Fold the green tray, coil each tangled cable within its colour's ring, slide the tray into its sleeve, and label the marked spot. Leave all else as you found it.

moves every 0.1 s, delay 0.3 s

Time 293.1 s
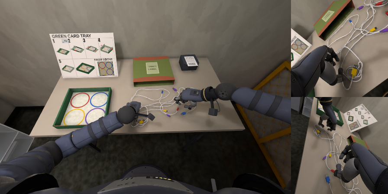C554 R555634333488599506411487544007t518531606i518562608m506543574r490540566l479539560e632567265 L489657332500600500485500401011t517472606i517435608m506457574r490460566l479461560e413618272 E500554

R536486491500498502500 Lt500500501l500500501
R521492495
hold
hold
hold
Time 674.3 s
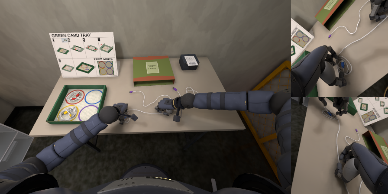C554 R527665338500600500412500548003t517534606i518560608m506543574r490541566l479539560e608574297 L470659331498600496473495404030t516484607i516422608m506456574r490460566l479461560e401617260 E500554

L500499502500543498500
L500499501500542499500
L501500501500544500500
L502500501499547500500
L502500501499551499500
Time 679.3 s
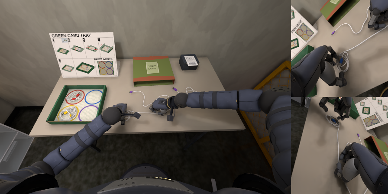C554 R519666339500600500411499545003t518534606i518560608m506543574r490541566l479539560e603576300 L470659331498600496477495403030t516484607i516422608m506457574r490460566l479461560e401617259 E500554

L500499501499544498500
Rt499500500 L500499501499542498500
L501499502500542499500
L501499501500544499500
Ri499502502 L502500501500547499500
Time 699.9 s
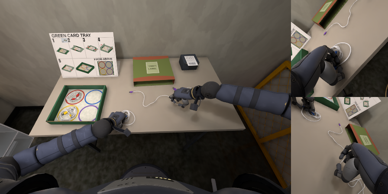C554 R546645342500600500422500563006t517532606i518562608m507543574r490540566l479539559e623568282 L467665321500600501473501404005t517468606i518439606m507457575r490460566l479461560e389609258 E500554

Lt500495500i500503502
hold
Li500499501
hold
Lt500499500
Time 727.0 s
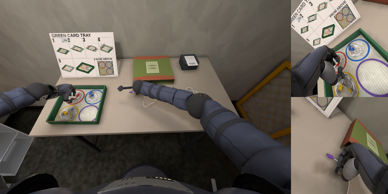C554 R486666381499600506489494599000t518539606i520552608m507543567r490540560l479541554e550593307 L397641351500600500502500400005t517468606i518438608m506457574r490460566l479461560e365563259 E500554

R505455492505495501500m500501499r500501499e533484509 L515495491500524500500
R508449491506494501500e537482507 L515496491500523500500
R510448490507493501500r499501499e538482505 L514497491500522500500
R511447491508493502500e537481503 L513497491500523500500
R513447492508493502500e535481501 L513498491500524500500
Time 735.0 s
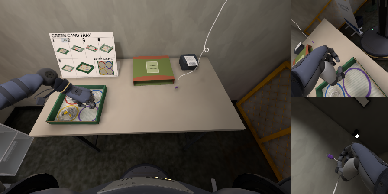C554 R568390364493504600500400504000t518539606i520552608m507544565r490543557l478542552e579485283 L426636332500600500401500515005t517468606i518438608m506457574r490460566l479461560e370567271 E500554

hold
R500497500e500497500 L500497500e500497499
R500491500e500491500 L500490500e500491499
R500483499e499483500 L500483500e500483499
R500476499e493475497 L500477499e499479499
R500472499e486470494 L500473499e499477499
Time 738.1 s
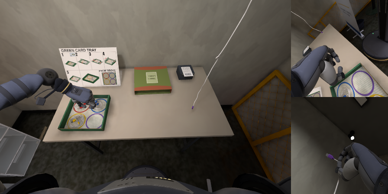C554 R583391365502505600500400505000t518539606i520552608m507544565r490543557l478542552e582485282 L426636332500600500401500515005t517468606i518438608m506457574r490460566l479461560e370567271 E500554

R528512507499505500500
R527514507500505500500
R526516507500504500500
R525518508499504500500
R523519508499503500500
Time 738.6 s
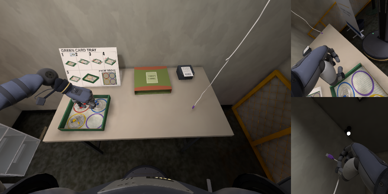C554 R598396368511506599500400506000t518539606i520552608m507544565r490543557l478542552e586488283 L426636332500600500401500515005t517468606i518438608m506457574r490460566l479461560e370567271 E500554

R519518507500503500500e519515502
R515515506500502500500e517513500
R508509503e509507500
hold
hold
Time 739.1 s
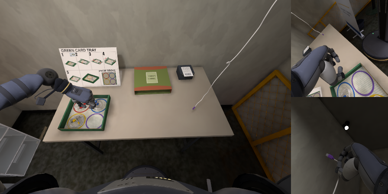C554 R611405372518506598501400506000t518539606i520552608m507544565r490543557l478542552e597496285 L426636332500600500401500515005t517468606i518438608m506457574r490460566l479461560e370567271 E500554

hold
hold
hold
R501500500
hold
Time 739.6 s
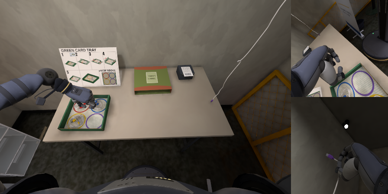C554 R613408373518506598501400506000t518539606i520552608m507544565r490543557l478542552e599498285 L426636332500600500401500515005t517468606i518438608m506457574r490460566l479461560e370567271 E500554

hold
hold
R500515498498500501500
R500532496496500501500
R503545491493500501500
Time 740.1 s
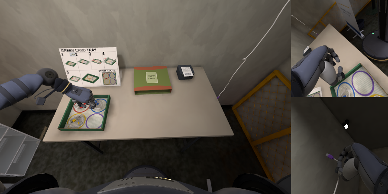C554 R613408373518506598501400506000t518539606i520552608m507544565r490543557l478542552e599498285 L426636332500600500401500515005t517468606i518438608m506457574r490460566l479461560e370567271 E500554

R504548485491500502500
R503545474490499502500
R500540464489498502500
R499536458489498501500e529520470
R499534456489498501500
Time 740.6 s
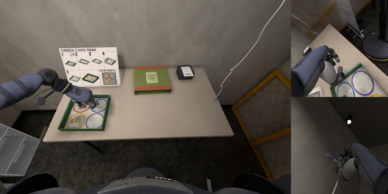C554 R613427368519517597503401517000t518539606i520552608m507544565r490543557l478542552e617515281 L425636332500600500401500515005t517468606i518438608m506457574r490460566l479461560e370567271 E500554

R501534458488497502500
R502537462487496502500
R501542472487496501500
R496546482487495501500
R484546492488494501500
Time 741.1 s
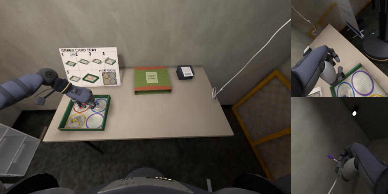C554 R613445348515534593505406534000t518539606i520552608m507544565r490543557l478542552e628524269 L426636332500600500401500515005t517468606i518438608m506457574r490460566l479461560e370567271 E500554

R472543498490493501500
R464540501491492500500e505509489
R461538503492493500500
R464540505492494500500
R469543510492495500500
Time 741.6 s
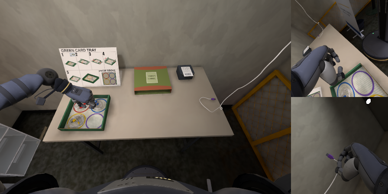C554 R605472339504554584502416554000t518539606i520552608m507544565r490543557l478542552e635535257 L426636332500600500401500515005t517468606i518438608m506457574r490460566l479461560e370567271 E500554

R476542520492496500500
R480540530493498500500
R482538536494498500500
R483537538495498500500
R482539534494498500500
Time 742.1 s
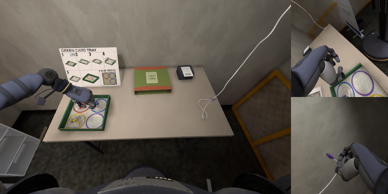C554 R590492344498564577497423564000t518539606i520552608m507544565r490543557l478542552e636538257 L426636332500600500401500515005t517468606i518438608m506457574r490460566l479461560e370567271 E500554

R480541528493498500500e495502515
R476543515492498499500
R471543503492497499500
R467543496491496499500
R465542493490495499500
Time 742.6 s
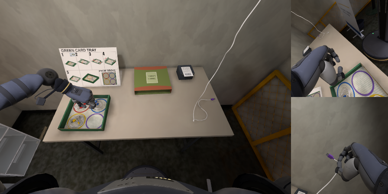C554 R579516362495574567494433574000t518539606i520552608m507544565r490543557l478542552e633540266 L426636332500600500401500515005t517468606i518438608m506457574r490460566l479461560e370567271 E500554

R466541491489496498500
R467541490489496498500
R470542485489496498500e495502511
R473541478489496498500e497502507
R477539471490497498500e498502504
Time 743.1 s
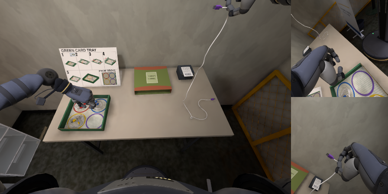C554 R561539359493585553487447584000t518539606i520552608m507544565r490543557l478542552e630543273 L426636332500600500401500515005t517468606i518438608m506457574r490460566l479461560e370567271 E500554

R479538468490498498500
R479538468490498498500
R477540471490498498500
R474542479490498498500
R471543488491497498500
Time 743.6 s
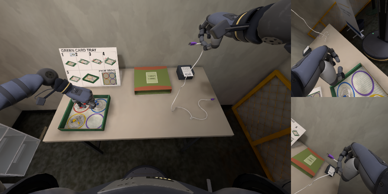C554 R549559347493593537482462591000t518539606i520552608m507544565r490543557l478542552e629544276 L426636332500600500401500515005t517468606i518438608m506457574r490460566l479461560e370567271 E500554

R467543495492498498500e477511533
R464543499493498498500e473512534
R463542501493498498500
R462540501494499499500
R461539501495499499500
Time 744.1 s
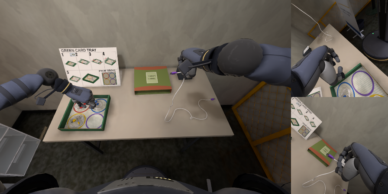C554 R534582337495598521477478595000t518539606i520552608m507544565r490543557l478542552e622549288 L426636332500600500401500515005t517468606i518438608m506457574r490460566l479461560e370567271 E500554

R461540501496498499500
R461539501496498499500e461519523
R461539501496498499500
R460538502497498499500
R460538502497498499500
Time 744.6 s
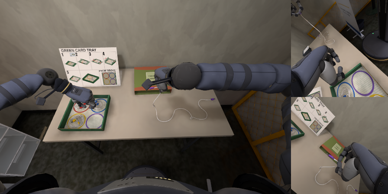C554 R512606337498600509473490596000t518539606i520552608m507544565r490543557l478542552e599561307 L426636332500600500401500515005t517468606i518438608m506457574r490460566l479461560e370567271 E500554

R460538503498497499500
R460538503498497500500e461519507
R460537504498497500500
R460536504498497500500
R464532504499497500500
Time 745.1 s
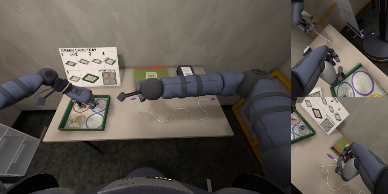C554 R492624338500600504469497595000t518539606i520552608m507544565r490543557l478542552e582571313 L426636332500600500401500515005t517468606i518438608m506457574r490460566l479461560e370567271 E500554

R471526503500497500500
R483514502500498500500
hold
hold
R502500500
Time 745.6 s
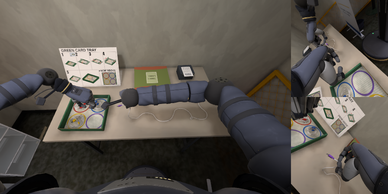C554 R473642340501600500464500593000t518539606i520552608m507544565r490543557l478542552e562581313 L426636332500600500401500515005t517468606i518438608m506457574r490460566l479461560e371567271 E500554

hold
R500501500 L500501500
R500505500e500503501 L500506500e500505499
R500513500e500510501 L500513500e500513499
R500520500e500518500 L500520500e500519499
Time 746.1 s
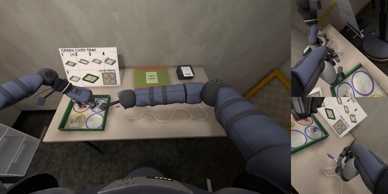C554 R471644340500600500464500593000t518539606i520552608m507544565r490543557l478542552e560581313 L426636332500600500401500515005t517468606i518438608m506457574r490460566l479461560e370567271 E500554

R500524500e500522499 L500524500e500521500
R500524500e500522499 L500524500e500521500
R500521500e500521500 L500521500e500520500
R500519500e500520500 L500519500e499520499
R501520500e500520500 L500520500e499520499
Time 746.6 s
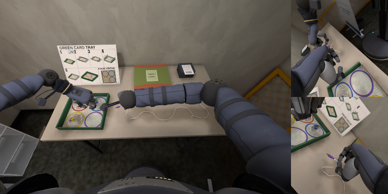C554 R471645340500600500464500593000t518539606i520552608m507544565r490543557l478542552e560582313 L426638332500600500401500515005t517468606i518438608m506457574r490460566l479461560e370568271 E500554

R501519500e500520500 L500519500e500520499
R500519500e500520500 L500519500e500519499
R500519500e500519500 L501519500e499519499
R500519500e500519501 L500518500e499519499
R500514500e501518502 L500514500e499519499
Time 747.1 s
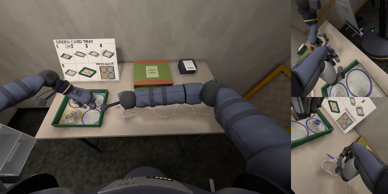C554 R471645340500600500464500593000t518539606i520552608m507544565r490543557l478542552e560582313 L425638332500600500401500515005t517468606i518438608m506457574r490460566l479461560e371568271 E500554

R500508500 L500508500e499512499
hold
hold
hold
hold
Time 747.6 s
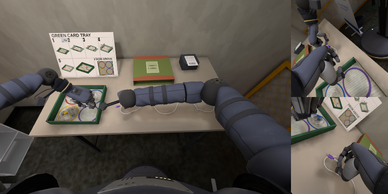C554 R471643340501600500464500593000t518539606i520552608m507544565r490543557l478542552e561581313 L426636332500600500401500515005t517468606i518438608m506457574r490460566l479461560e370567271 E500554

hold
hold
R498500499 L499500499
R488501499500498500500 L490499499500502500500
R476502499500494500500 L478499499501504500500
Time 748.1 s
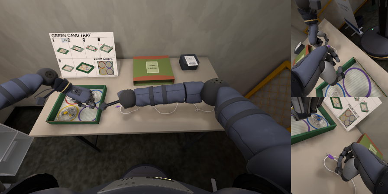C554 R471643340500600500464500593000t518539606i520552608m507544565r490543557l478542552e560581313 L426636332500600500401500515005t517468606i518438608m506457574r490460566l479461560e370567271 E500554

R465504498500487500500 L468499499501505500500
R459506497500481500500 L463499498500506500500
R459508496500474500500e477513492 L463499498500507500500
R463508496500468501500e481522488 L464499499500507500500
R471509496500467501500e485517490 L468498499499506501500
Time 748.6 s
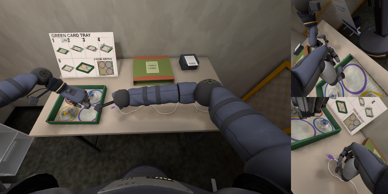C554 R462644340501600500455500589000t518539606i520552608m507544565r490543557l478542552e553581313 L417636332500600501402500520005t517468606i518438608m506457574r490460566l479461560e369566269 E500554

R478509496500469501500t500504498 L474498499499505501500
R485508496500472501500 L485499500500503500500
R491507496500475501500 L495500500
R497508494500477501500
R502509494501479501500
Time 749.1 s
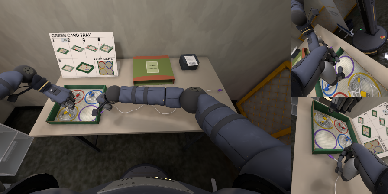C554 R444649338501600500415501553000t518539606i520552608m507544565r490543557l478542552e542587310 L400635331500600500405500531005t517468606i518438608m506457574r490460566l479461560e369565268 E500554

R505510493501479500500
R506511492500478500500
R506512490500477500500
R508513489500475500500
R510513489500473500500
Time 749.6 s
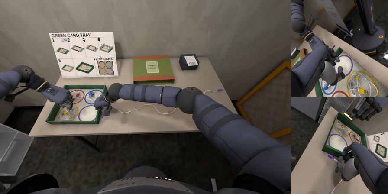C554 R443653335500600500401500514000t518539606i520552608m507544565r490543557l478542552e540587309 L398635331500600500405500532005t517468606i518438608m506457574r490460566l479461560e369565268 E500554

R511512490500471500500
R512513489500469500500e482500494
R513513489500468500500e479496495
R513511492500470500500
R510508494500477500500 L500500500
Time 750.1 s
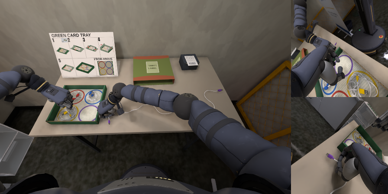C554 R448661329500600500407500462000t518539606i520552608m507544565r490543557l478542552e534591305 L398635331500600500405500532005t517468606i518438608m506457574r490460566l479461560e369565268 E500554

R505503497500488500500
R502501499
hold
hold
hold
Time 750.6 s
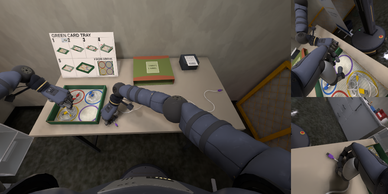C554 R452665325500600499428499430000t518539606i520552608m507544565r490543557l478542552e527590303 L398635331500600500405500532005t517468606i518438608m506457574r490460566l479461560e369565268 E500554

hold
hold
hold
hold
hold
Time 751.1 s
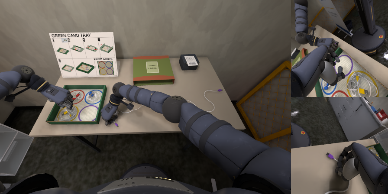C554 R452665325500600500428500430000t518539606i520552608m507544565r490543557l478542552e527590303 L398635331500600500405500532005t517468606i518438608m506457574r490460566l479461560e369565268 E500554

Rt500501499i500499499m500500502r500500502l501500501
Rt500497500i499505500m500500506r500498504l501497503
Rt500495500i499509500r500498507l500499503
Rt500494500i499508500m499500506l500499506
Rt500496500m499499505r500500505
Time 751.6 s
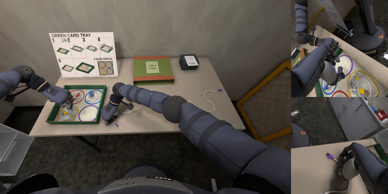C554 R452665325500600500428500430000t518539606i519552608m507544566r490542558l479541553e527590303 L398635331500600500405500532005t517468606i518438608m506457574r490460566l479461560e369565268 E500554

Rm500500502r500500502l501499503
Rm500500501
hold
hold
R501490500500501500500
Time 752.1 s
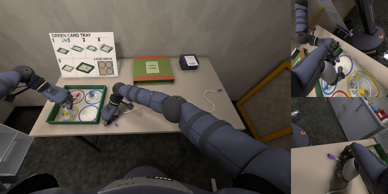C554 R452665326500600500428500430005t518533606i518561608m506544574r490540566l479539559e527590303 L398635331500600500405500532005t517468606i518438608m506457574r490460566l479461560e369565268 E500554

R502480501500505500500t500503499i500497499m500500499r500500499l500500499
R510474503501515500500t499500500i499500500m500500501r500500501l500500501
R519472505500524500500t500502499i500498499m500499500r500500499l500501500 L502500500500501501500
R533477508500532500500t500503499i500497499m500500497r500500497l500501498e570492516 L514500500500507501500
R545483510500537500500m500500497r500500497l501500497 L531501499500516500500
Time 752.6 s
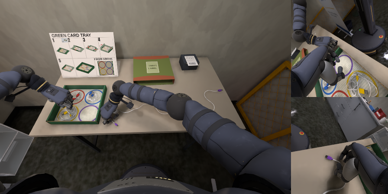C554 R453660326500600500425500434003t518534606i518560607m506544573r490540565l479539559e531590305 L398635331500600500405500532005t517468606i518438608m506457574r490460566l479461560e369565268 E500554

R553490510499539501500t500499501i500501501m500500501r500500501l500499501 L546503498500526500500
R555493509499539501500m500500502l500500502 L555505497500534500500e520510534
R555496508499538500500m500500502l500500502 L558508496500540500500e527511541
R554498507499537501500m500500501r500500501 L557511495500545500500e533513542
R555502506499536500500m500500501 L555515492500550500500e539514543
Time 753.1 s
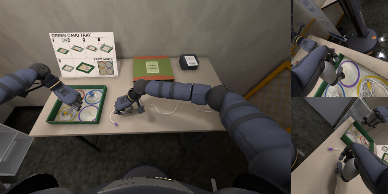C554 R474651331500600501400500491000t518536605i518559607m506543572r490540565l479539558e567586311 L412636331500600500418500557005t517468606i518438608m506457574r490460566l479461560e372568274 E500554

R556505506500535500500 L554517491500554500500
R556509506500534500500 L549522490500556501500
R555512505500532500500 L542527491500556501500e548511532
R550514504500527499500 L530532493500551500500e542503527
R541513502500522499500 L518534497500542500500e534504518
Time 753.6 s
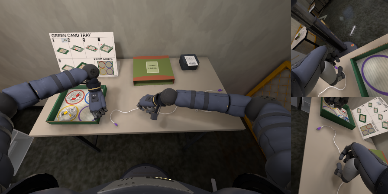C554 R504651334500600500416499555003t518534606i518560608m506543574r490540566l479539559e597586299 L442644327500600500495500600005t517468606i518438608m506457574r490460566l479461560e390575295 E500554

R525509501500514500500 L508524499500526500500
R509504500 L502510499500510500500
L499501500
hold
R500500500500500499500 L500500500500500500500
